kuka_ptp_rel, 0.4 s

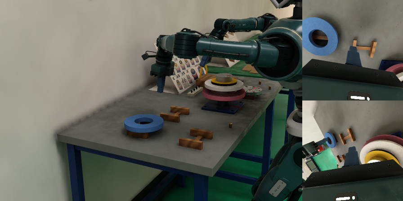R joints 94 56 -88 118 -85 58 76, 451 -110 209, 26 52 -81, -16 -81 -57, 0. L joints 101 34 -105 89 -87 74 47, 539 152 145, 16 -4 -99, -13 -99 2, 0. Torso joints 421. Base. Camera -205 1558 620, 47 -83 -31, -88 -48 -3

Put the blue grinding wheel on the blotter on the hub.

R: PTP_REL {A1 2.35, A2 -22.96, A3 -4.29, A4 -19.85, A5 -6.36, A6 9.16, A7 3.83}
L: PTP_REL {A1 -3.38, A2 -0.23, A3 0.47, A4 -10.23, A5 -0.52, A6 -3.68, A7 -11.15}
L: GRIP(1.1)
